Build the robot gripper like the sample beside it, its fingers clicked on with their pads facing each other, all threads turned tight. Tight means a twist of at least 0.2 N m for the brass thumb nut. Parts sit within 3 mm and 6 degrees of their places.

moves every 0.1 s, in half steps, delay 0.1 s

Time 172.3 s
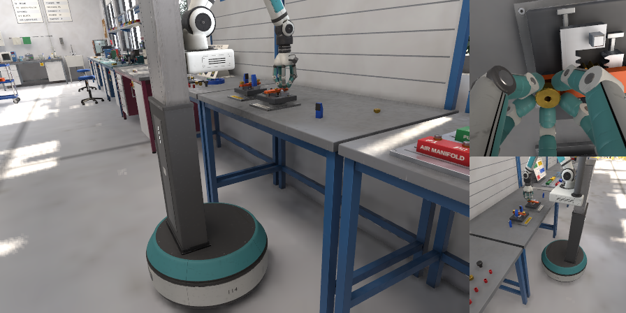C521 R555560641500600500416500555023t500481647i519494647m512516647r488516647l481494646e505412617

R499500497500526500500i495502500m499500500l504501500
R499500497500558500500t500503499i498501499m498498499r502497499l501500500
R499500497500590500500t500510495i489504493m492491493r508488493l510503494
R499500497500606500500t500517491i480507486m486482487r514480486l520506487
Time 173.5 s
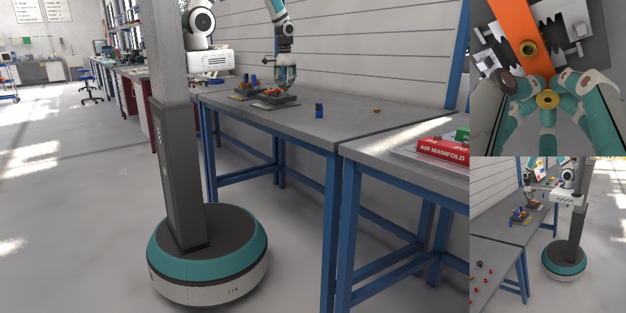C521 R555561641499600500579501561018t500483646i516494646m511513646r490514647l484495646e505413618

R499498497501608498500
R499498497500608500500i476511483m480482483r514476482l525503484
R499498497500610500500
R499498497500610500500i478514483m477485483r511474482l526499484
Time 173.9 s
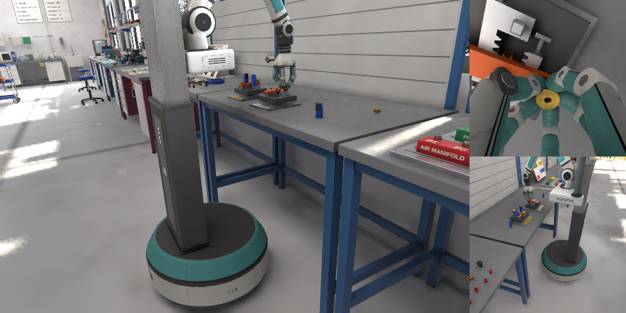C521 R555561641500600500599500486018t500483646i514491646m514511646r493516646l483498645e505413618

R499498497500608500500i479516483l526497484
R499498497500604500500m475487483r509473482l527495484
R499498497500592500500i480518484r508473483
R500498496501580498500m474488483l527494483
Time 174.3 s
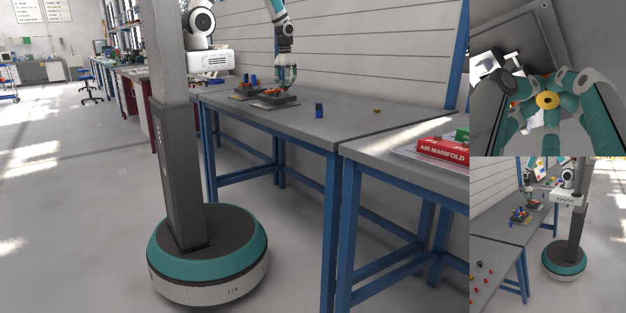C521 R555561642500600500561500421018t500483646i514491646m514510646r494516646l483498646e505413618

R499496497501574498500
R497496497500572500500
R497498497502572501500i480517484r510473482l528496483
R497498497500564500500
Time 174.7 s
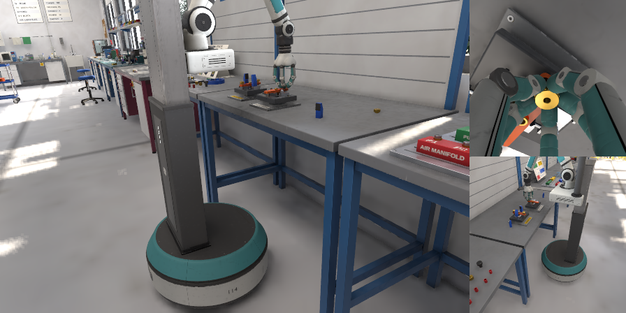C521 R555561642500600500512500401018t500483646i514493645m512512646r491516647l485490645e505413618

R495496496500538500500i482517485r509471481l522510485
Rt501518489i483517486l516516488
R493498495t501517489i485517487m477486483r508469480l516519487
Rt501517489m476486483r508468480l518516486
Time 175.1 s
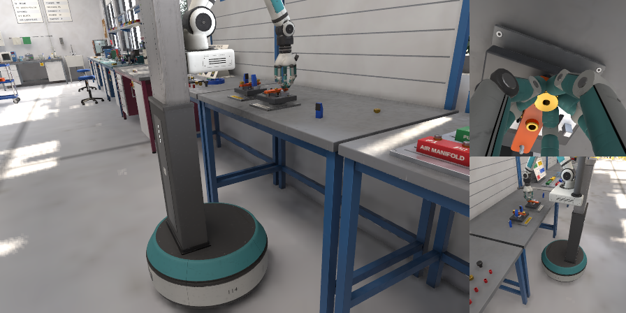C521 R556561642501600500490500401018t500485646i512494645m511512646r491518647l489487644e505413618

Rt500511494i489509492m485488490r508478488l513509492
Rt500502499i498503498m496498498r502494498l504502498
Rt500499500i501500500m500501500r500499500l500499500
R493498495500498500500r499500500
Rt500500499i500501499m499501499l499500499
Rt500500499i500501499m499501499r498501499l499501499
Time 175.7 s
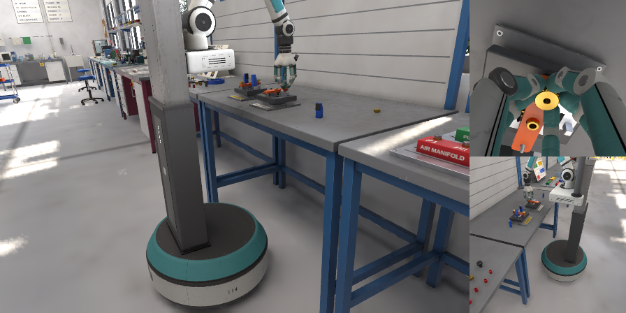C521 R555561642501600500490500401022t500482647i514491646m514512646r492519648l487485644e505412618

R499492493t500498499i502501499m500503499r497503499l497500499
R504466489499494502500t500493500i509500500m502508500r494505499l492501501
R520450476500482500500t500490500i513500500m504510500r493505500l489500502
R554466453502460501500i511499501m503507501r495503500l489504503
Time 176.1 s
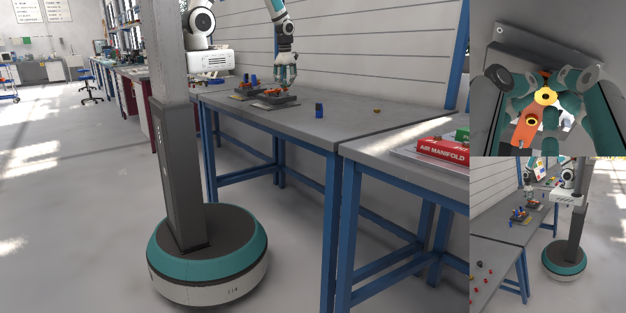C521 R556558641500600500492500400028t500479646i517492645m514516645r489521647l484485644e503411616

R580494431502442501500t500496500i506499501r497501500l493505502
R592512423500434500500i501500501
R590520422498432499500
R588522421498432499500
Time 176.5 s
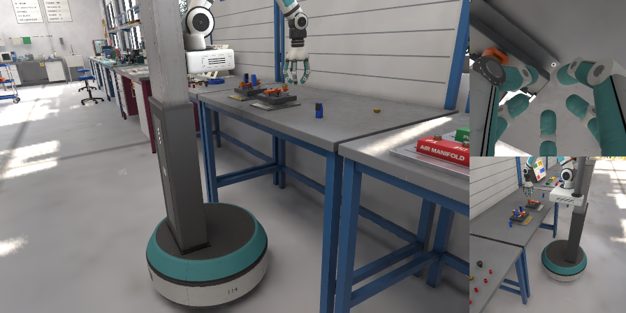C521 R570555628500600501529501404041t500471646i528491646m517522646r483524647l474490646e509413610

R588522421500434500500
R587522423501434498500
R587522423499434497500r500499500
R587522423499432497500
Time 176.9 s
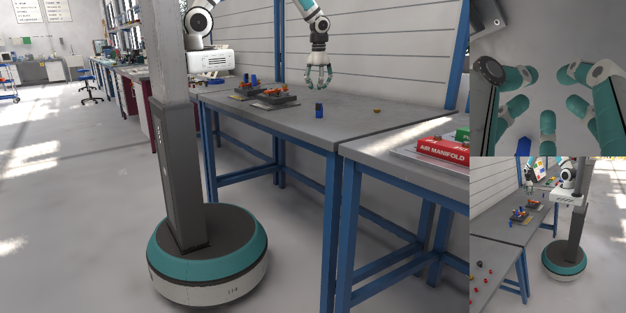C521 R590560612499600501571501429041t500471646i527491647m517523646r483524647l473491646e522422604

R589522424501432498500
R589522424500434500500
R589520424498434499500
R586522425499434497500
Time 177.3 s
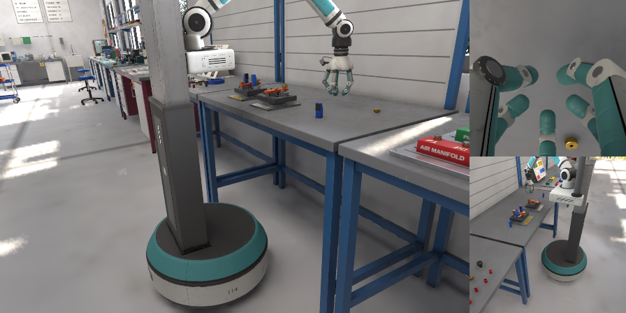C521 R609565596499600501596501471041t500471646i527491647m517523646r483523647l473491646e533435596

R586522425499434497500
R586522425499434497500
R582518430501438498500
R565514444501450498500
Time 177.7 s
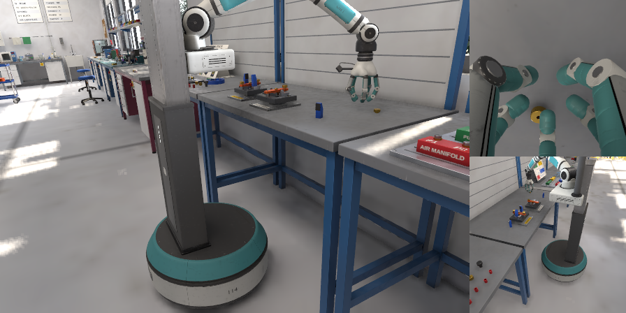C521 R628570579499600500598501520041t500471646i527491647m517523646r483523647l473491646e543453588

R544508461499466497500
R520502482499482497500
hold
hold
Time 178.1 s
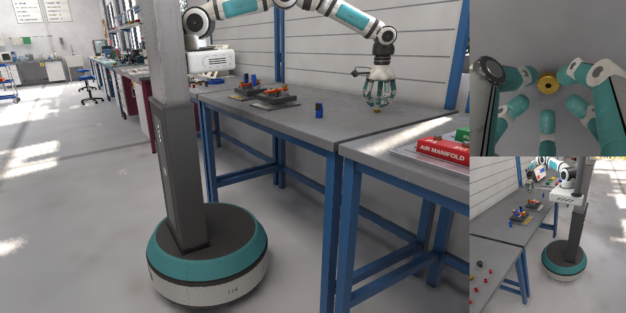C521 R639573570499600500589501546041t500471646i527491647m517523646r483523647l473491646e547468584

hold
hold
hold
R499498502
R499496504
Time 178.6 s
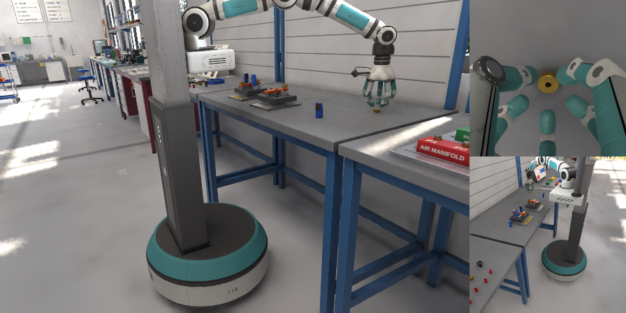C521 R639573570500600500589500546041t500471646i527491647m517523646r483523647l473491646e547468584

hold
hold
hold
R498512499
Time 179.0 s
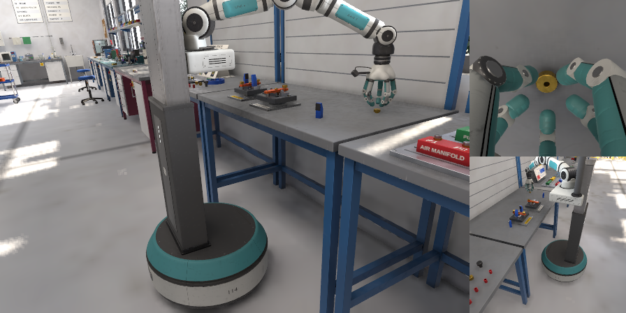C521 R639573571500600500589500546041t500471646i527491647m517523646r483523647l473491646e547468584

R498526499
R496532499
R498526499499500497500
R498516499
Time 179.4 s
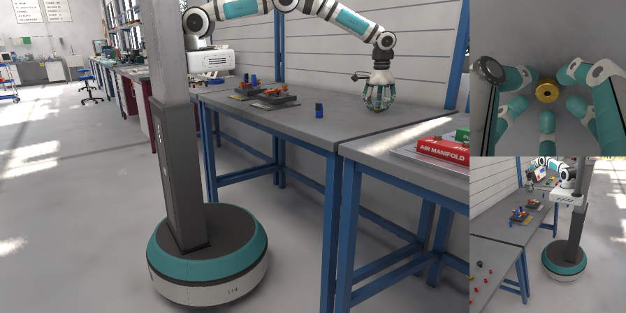C521 R639578571500600500589500546041t500471646i527491647m517523646r483523647l473491646e548471584

R497504501
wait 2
Rt500501500i499501500m499499500r501499500l501501500
Rt500504500i495502500m497496500r503496500l504502500
hold
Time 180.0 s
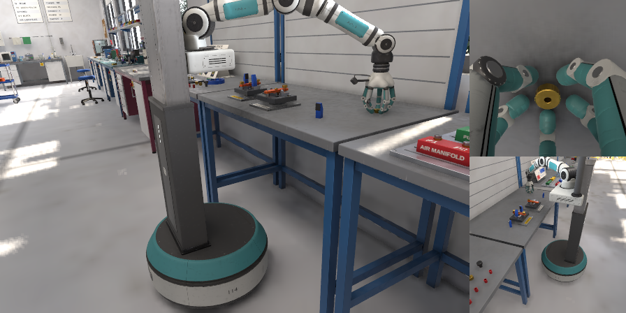C521 R639580571500600500589500546040t500472646i526492647m516522646r484522647l474491646e548472584

Rt500504500i495501500m497496500r503496500l504502500
Rt500504500i495501500m497496500r503496500l505501500
Rt500504500i495501500m497496500r503496500l505501500
Rt500504500i495502500m497496500r503496500l505501500
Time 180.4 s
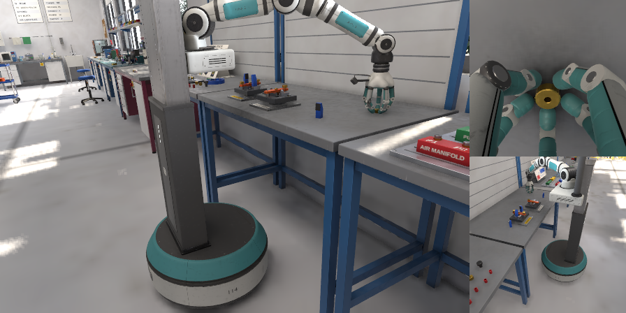C521 R639580571500600500589500546028t500477646i520493647m513517647r487518647l479493647e548472584

Rt500504500i495502500m497496500r503495500l505502500
Rt500504501i499501500m497496500r504495500l505502500
Rt500504500i500500499m500500499r501500499l500500499
Rt500503498i492503496m496495496r505494496l507502496
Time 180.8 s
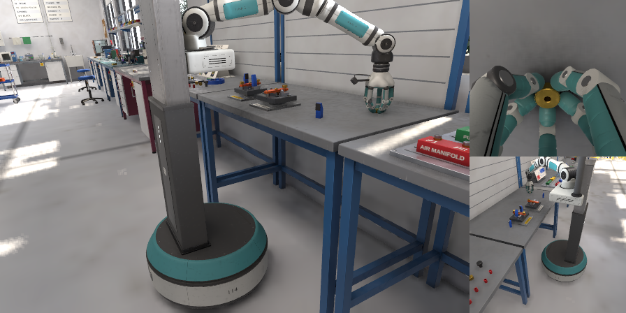C521 R639580571500600500589500546021t500481647i518494648m511515648r489515648l482494648e548472584

Rt500510493i482506490m489486490r510485489l516506490
Rt500516490i474509484m484478484r516477483l525508485
Rt500517489i473509482m484477482r517476481l526509482
R496492500500498500500l526510482
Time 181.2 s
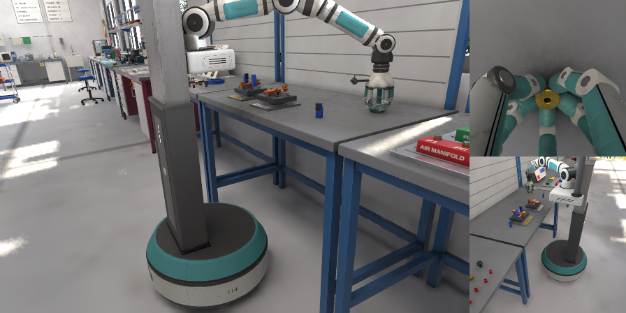C521 R639580571500600500589500546018t500483646i516494646m510514646r490514647l484493646e548472584

R486474507500490500500m485478483l525511483
R472458517500480500500i474510483
R445458530500460500500
R423470540500444500500
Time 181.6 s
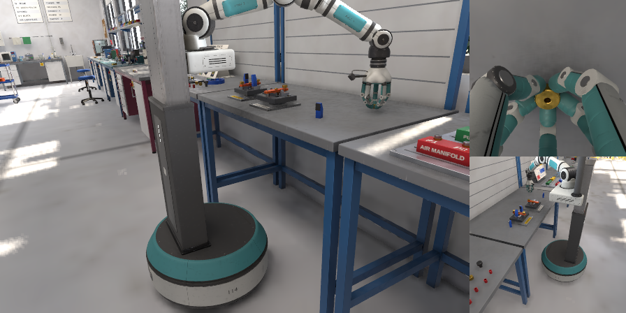C521 R635575573500600500583500555018t500483645i516494646m510514646r490514647l484494646e547465585

R412476548500434500500
R407478553499430502500i474511482r515477482
R406478553499428502500
R406478553500428500500
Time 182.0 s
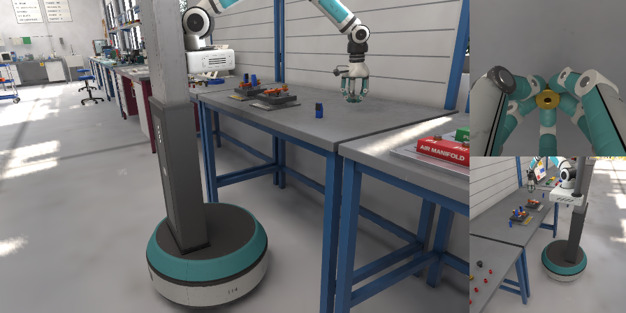C521 R616570583501600500547500588018t500483645i516494647m510514646r490514647l484494646e539444589

R406476553500430500500
R404478552501430503500
R406478551501428503500
R406478551499428502500
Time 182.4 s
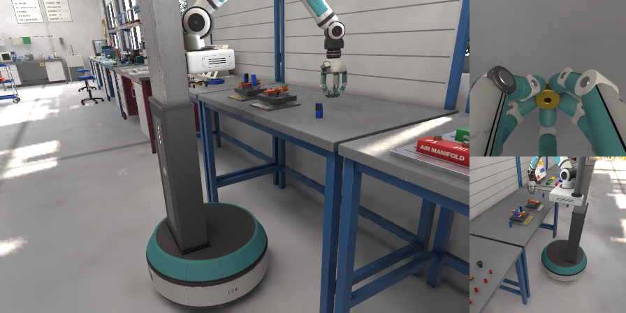C521 R596566594501600500496500600018t500483645i516494647m510514646r490514647l484494646e528429595

R406478551499428502500
R406478553499428502500
R406478551502428501500t500516491i475512482r515476482l524512483
R406478551502430501500
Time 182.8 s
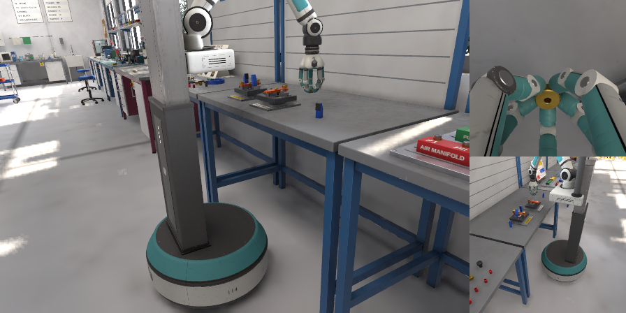C521 R576561606501600499445501584018t500483645i516494647m510514646r490514647l484494646e517418600

R407478549502430501500m486477483
R408478551499428502500
R406478551499428502500
R406478551502428501500
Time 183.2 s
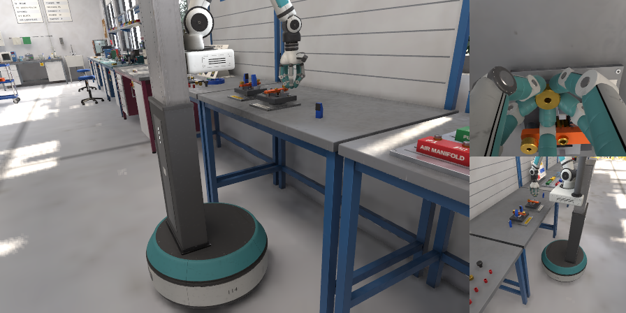C521 R557557617501600500410501544018t500483645i516495647m510514646r490514647l484494646e504409605

R407482549502430501500
R410486548502432501500
R429502538501444503500
R451520526499462502500
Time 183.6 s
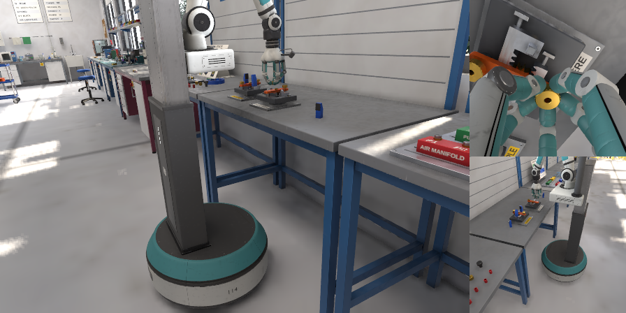C521 R537554627501600500400501494018t500483645i516495647m510514646r490514647l484494646e490404608

R476522512500480500500
R492510503502494501500
hold
hold
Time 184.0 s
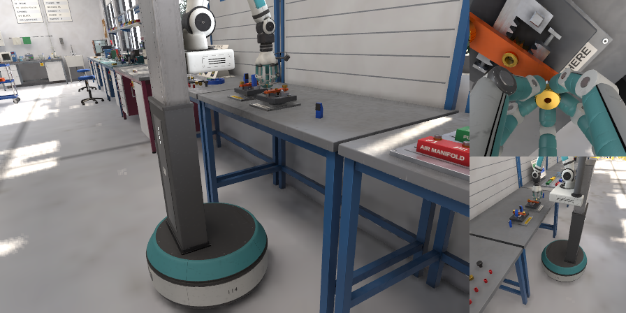C521 R532557630500600500402500481018t500483645i516495647m510514646r490514647l484494646e490404610

hold
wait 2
R501498496m486476482r516476481l524513483
hold
hold
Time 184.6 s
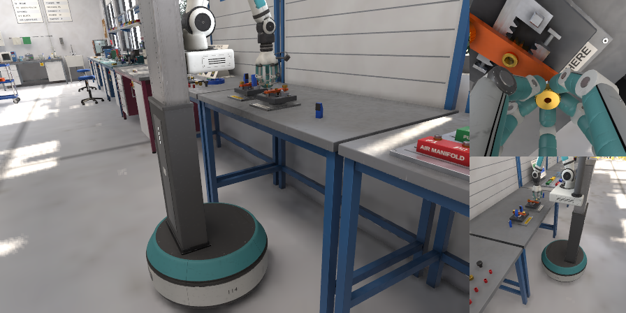C521 R533557630500600500402500482018t500483645i516495647m510514646r490514647l484494646e490404610

hold
R499504497499500502500
R499508497499500504500
R500508500499500504500
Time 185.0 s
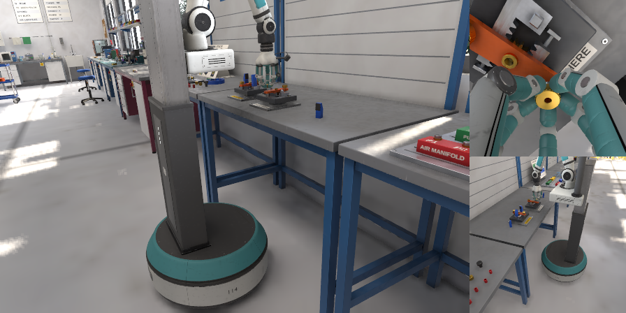C521 R533557630499600500402499482018t500483645i516494647m510514646r490514647l484495646e491404610

R500508500
R499508497
R499508497500508500500
R499504497500546500500
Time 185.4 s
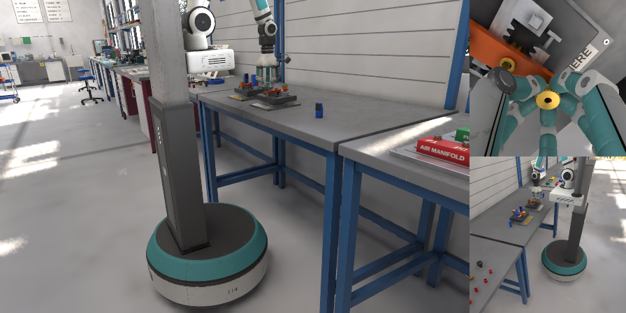C521 R533560630498600499402498482018t500483645i516494647m510514646r490514647l484495646e493406612

R499500497500588500500i475513482m485477482r514475481l524511484
R499500497500610500500
R499500497500612500500
R499500497500610500500
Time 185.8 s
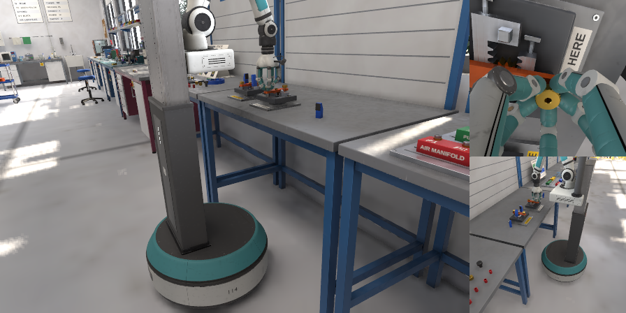C521 R533560630498600500406498535018t500483645i516495647m511513646r491515647l483495646e494406611

R499500497500610500500
R499500497500610500500
R499500497500608500500
R498500499500604500500t500515491i474510481m483478482r514474481l524510483
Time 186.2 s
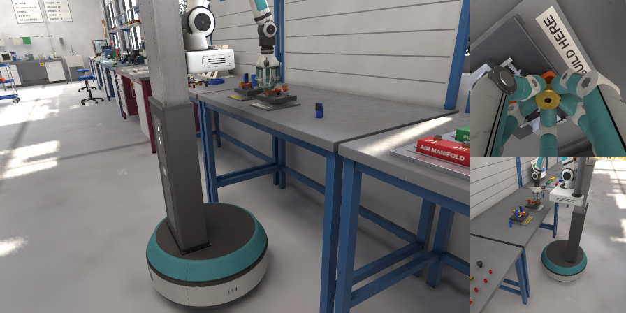C521 R533560630499600502461498592018t500483645i517496647m511513646r491515647l483495646e493406611

R498500499500602500500
R499500497500602500500
R499500497500600500500
R498500499500598500500
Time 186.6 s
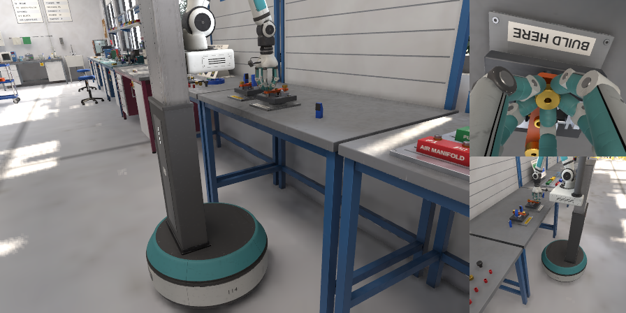C521 R533560630500600502536498593018t500483645i517496647m510514646r490514647l484495646e493405611

R499500497500596500500
R499500497500596500500
R498500499500598500500
R499500497500598500500
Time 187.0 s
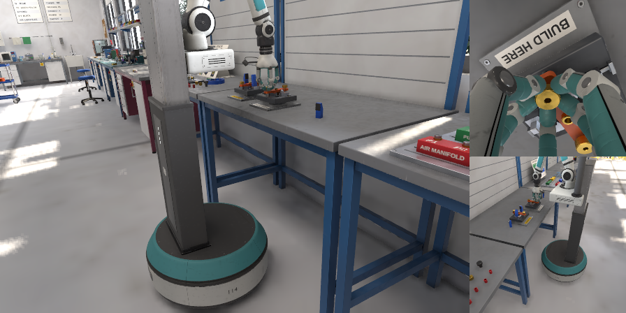C521 R533560630502600501588498547018t500483645i516496646m510514646r490514647l484495646e493405611

R499500497500598500500
R498500499501596498500i474509482l524511483
R499500497501596498500
R499500497502598501500
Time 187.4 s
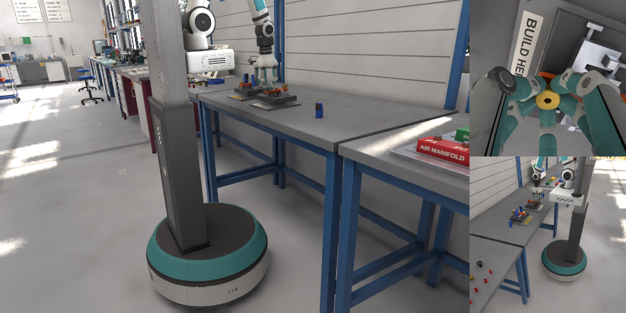C521 R533560630502600499597497477018t500483645i516496646m510514646r490514647l483495646e492405612

R499502497502598501500
R499502497500600500500
R498500499500602500500
R499500497500604500500
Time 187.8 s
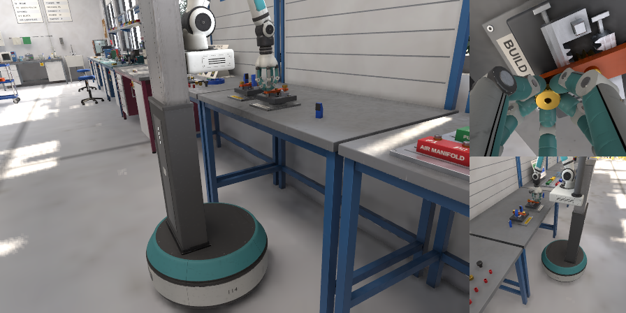C521 R533560630502600498558498418018t500483645i516495647m510514646r490514647l484495646e493405612

R499502497500604500500
R499502497500606500500
R499500497500610500500
R499502497500614500500
